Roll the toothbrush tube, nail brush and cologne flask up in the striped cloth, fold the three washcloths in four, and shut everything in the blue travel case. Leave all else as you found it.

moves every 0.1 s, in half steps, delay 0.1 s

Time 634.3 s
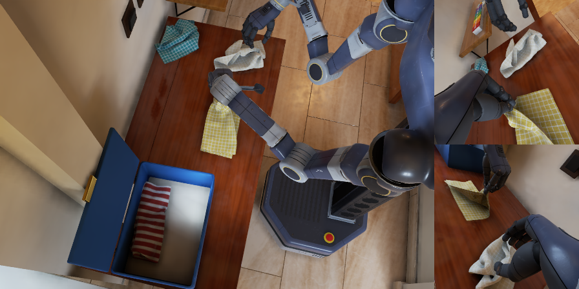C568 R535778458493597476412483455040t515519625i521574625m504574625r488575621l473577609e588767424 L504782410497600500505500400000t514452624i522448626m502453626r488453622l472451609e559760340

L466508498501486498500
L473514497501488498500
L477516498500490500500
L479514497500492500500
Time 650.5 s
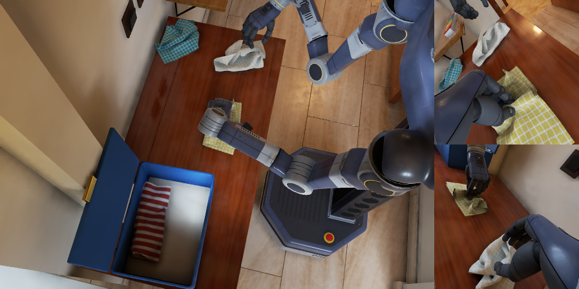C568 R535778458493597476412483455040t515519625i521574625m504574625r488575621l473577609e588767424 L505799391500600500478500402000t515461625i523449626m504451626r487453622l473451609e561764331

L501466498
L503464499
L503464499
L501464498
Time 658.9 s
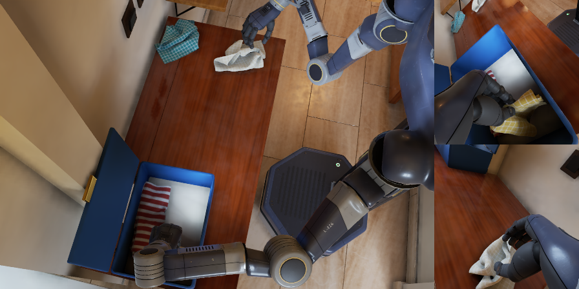C568 R535778457493597476412483455040t515519625i521574625m504574625r488575621l473577609e588767424 L470770279497598479483479404000t515461625i523449626m504451626r487453622l473451609e538720268

hold
hold
hold
hold
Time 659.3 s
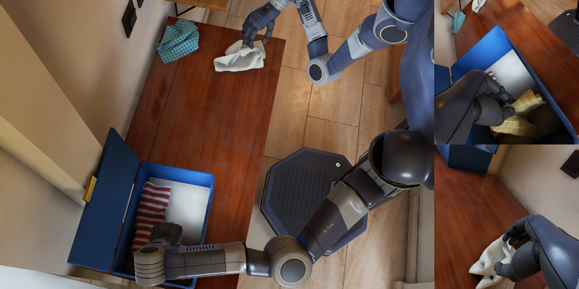C568 R535778457493597476412483455040t515519625i521574625m504574625r488575621l473577609e588767424 L470770280497598479483479404000t515461625i523449626m504451626r487453622l473451609e538721268

hold
hold
hold
hold
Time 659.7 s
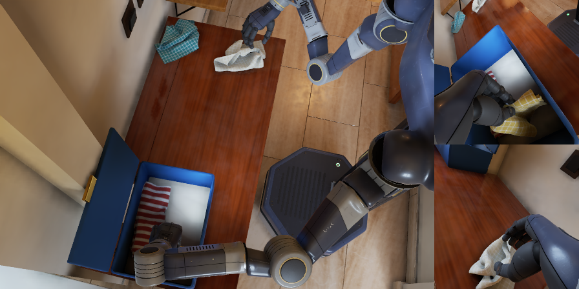C568 R535778457493597476412483455040t515519625i521574625m504574625r488575621l473577609e588767424 L470770280497598479483479404000t515461625i523449626m504451626r487453622l473451609e538721268

hold
hold
hold
hold
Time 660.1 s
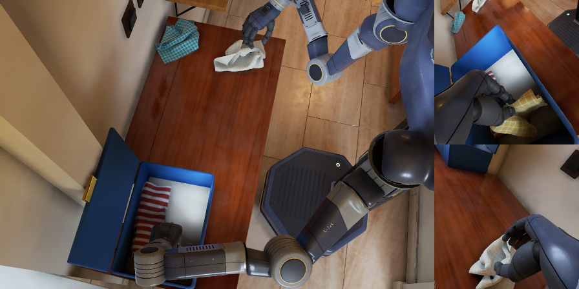C568 R535778457493597476412483455040t515519625i521574625m504574625r488575621l473577609e588767424 L470770280497598479483479404000t515461625i523449626m504451626r487453622l473451609e538721268

hold
hold
hold
hold
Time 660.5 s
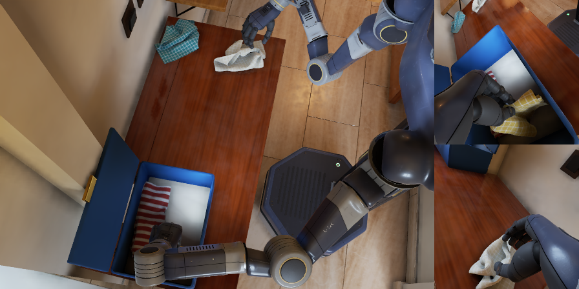C568 R535778457493597476412483455040t515519625i521574625m504574625r488575621l473577609e588767424 L470770280497598479483479404000t515461625i523449626m504451626r487453622l473451609e538721268

L503512503497500501500
L501526507
L501530507496500500500
L500528509495500502500
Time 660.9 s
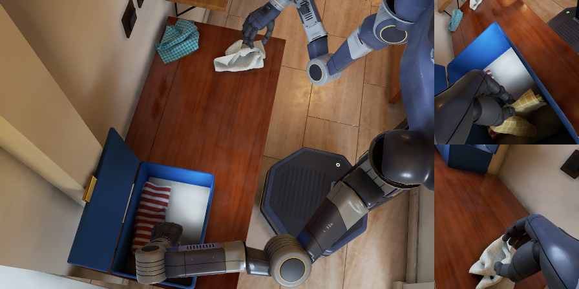C568 R535778457493597476412483455040t515519625i521574625m504574625r488575621l473577609e588767424 L470774281497597478483478404000t515461625i523449626m504451626r487453622l473451609e538722268

L503522517495500502500
L505514522495500502500
L504510524493500501500
L506510525493500501500
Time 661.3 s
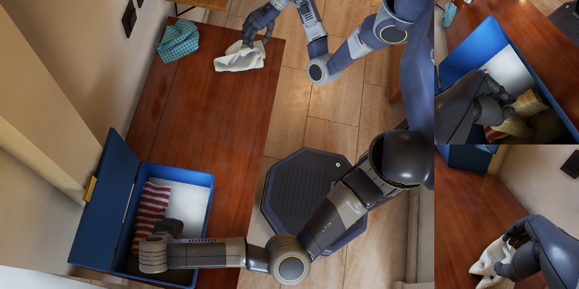C568 R535778457493597476412483455040t515519625i521574625m504574625r488575621l473577609e588767424 L470778284496596474483473405000t515461625i523449626m504451626r487453622l473451609e539725269

L507510527493500501500
L508512530495500502500e501508503
L507514532495500502500e501506503
L508514530493500501500
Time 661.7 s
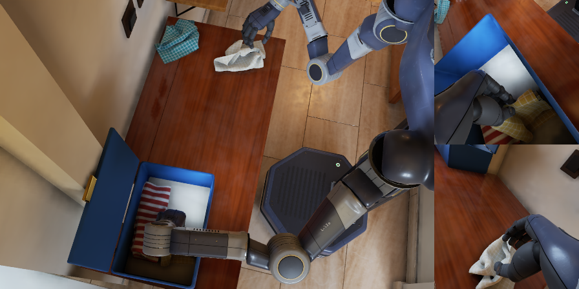C568 R535778458493597476412483455040t515519625i521574625m504574625r488575621l473577609e588767424 L471781290495595469484468407000t515461625i523449626m504451626r487453622l473451609e540728270

L509518533493500501500
L508520535493500501500
L508522535495500502500
L508522530495500502500
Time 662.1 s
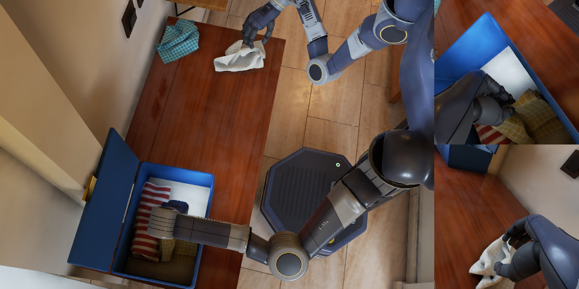C568 R535778458493597476412483455040t515519625i521574625m504574625r488575621l473577609e588767424 L472786297494593463484463409000t515461625i523449626m504451626r487453622l473451609e540730271

L507512519
L504502506
hold
hold
hold
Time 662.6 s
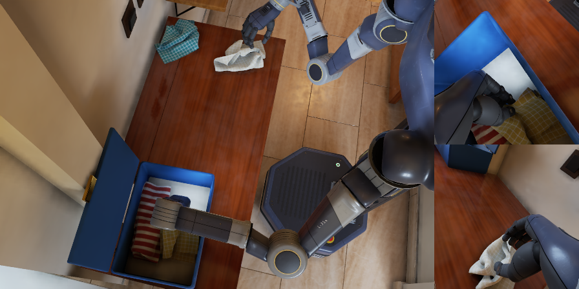C568 R535778458493597476412483455040t515519625i521574625m504574625r488575621l473577609e588767424 L473788300494592462484461409000t515461625i523449626m504451626r487453622l473451609e540732273

hold
L502500501
L504510511497500501500
L506520520496500500500
L506526525496500500500
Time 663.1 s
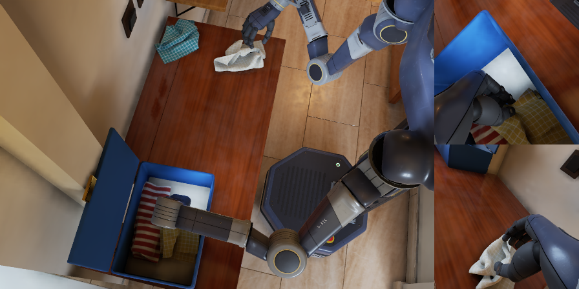C568 R535778457493597476412483455040t515519625i521574625m504574625r488575621l473577609e588767424 L473790302493592461484460410000t515461625i523449626m504451626r487453622l473451609e540733273

L504526524495500502500
L506524520
L506524516497500501500
L504526515
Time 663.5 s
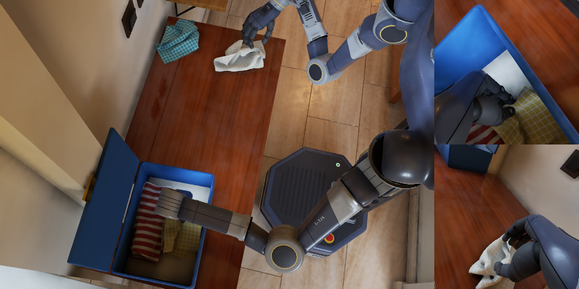C568 R535778458493597476412483455040t515519625i521574625m504574625r488575621l473577609e588767424 L474796306493590458484457411000t515461625i523449626m504451626r487453622l473451609e540736276

L504524515497500501500
L503514508
hold
hold
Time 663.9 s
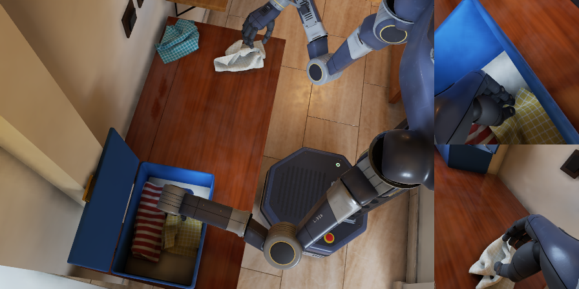C568 R535778458493597476412483455040t515519625i521574625m504574625r488575621l473577609e588767424 L474800309493590457485456412000t515461625i523449626m504451626r487453622l473451609e540738278

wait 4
L501500498
hold
hold
hold
L503498503505500498500t503470486i496515493m501507496r500498500l499498501
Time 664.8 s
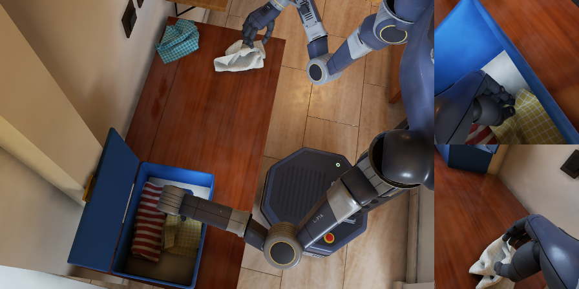C568 R535778458493597476412483455040t515519625i521574625m504574625r488575621l473577609e588767424 L474800309493590457485456412000t515461625i523449626m504451626r487453622l473451609e540737278

L503498508512500499500t501487494i498502498m500496498r499490501l498492501
L504500511514500498500t500507499i499488500m500485500r499481500l499482501
L504500511514500498500t500516500i499485500m500480501r500484500l500481500
L504498511513500499500t500520501i498484500m500483500r501491499e500500500
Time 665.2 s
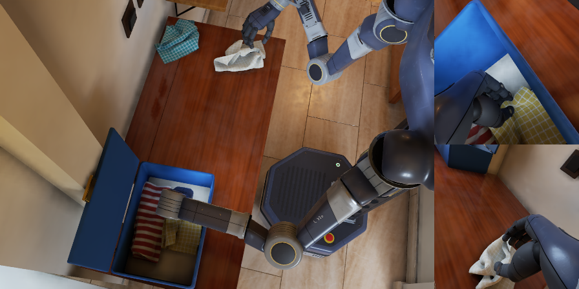C568 R535778458493597476412483455040t515519625i521574625m504574625r488575621l473577609e588767424 L474800311494593464484464408004t515461623i522443626m504441625r486440622l471439610e541738278

L505498509512500497500t500512501i499488500m500492500r501493500l501493499e501498498
L505502509512500497500t500503500i499490499m500495500e499502502
L505502509514500498500m500498500
L505500509514500498500i499493500
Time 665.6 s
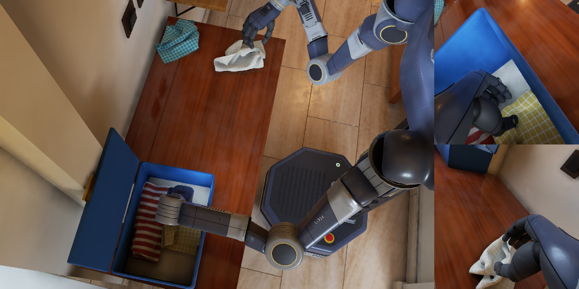C568 R535778458493597476412483455040t515519625i521574625m504574625r488575621l473577609e588767424 L475800313496596474483474405031t515476624i521431624m504430625r487431622l472429609e541739278

L505500509512500497500i500496501m500499500
L505498509512500499500i500498501m500501500
L504494506512500499500i500499501m500502500
L503478503509500500500i500501500
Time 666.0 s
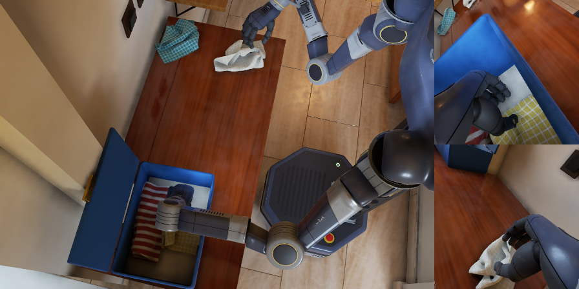C568 R535778458493597476412483455040t515519625i521574625m504574625r488575621l473577609e588767424 L476800315498599484483484403033t515476624i520426625m504429625r487430622l472428609e542740279

L504460502507500499500i501504500
L506452501504500500500i501504500
L505450502504500500500
L504444500
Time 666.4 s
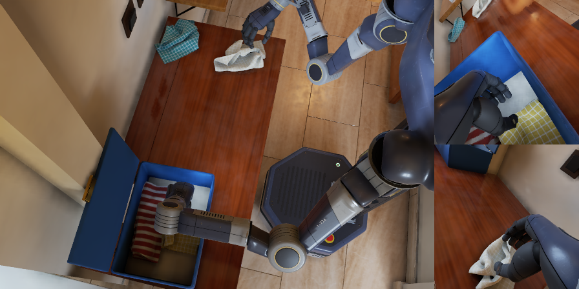C568 R535778458493597476412483455040t515519625i521574625m504574625r488575621l473577609e588767424 L476792316498599489483489402031t515476624i521430625m504430625r487430622l472428609e542739277

L504436495i500501500
L505434494e494474484
L507436494e491472485
L507436494e492474488
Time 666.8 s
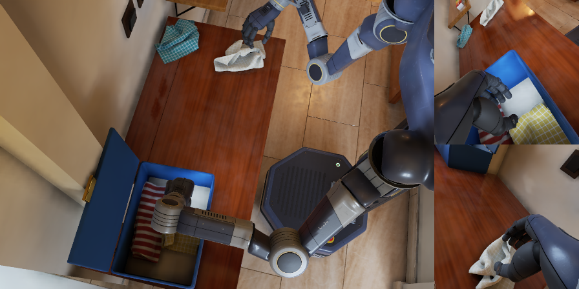C568 R535778458493597476412483455040t515519625i521574625m504574625r488575621l473577609e588767424 L477778315498599490483490402030t515476624i521431625m504430625r487430622l472428609e542735274

L506434496
L506434496
L504440495
L503464497
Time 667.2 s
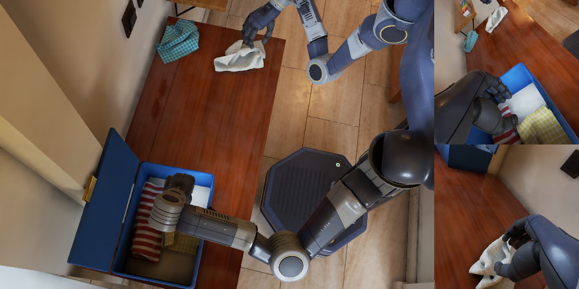C568 R535778458493597476412483455040t515519625i521574625m504574625r488575621l473577609e588767424 L478764314498599490483489402030t515476624i521431625m504430625r487430622l472428609e540730271

L504488500
hold
hold
R501500507500500504500t500502500r500499500l500499500 L508496517502490496500t500505500i500495500m500496500r500495500l500495500
R501502513499500508500t500501500i500499500m500499500 L516492532503480493500t500506500i500494500m500494500r500494500l500494500
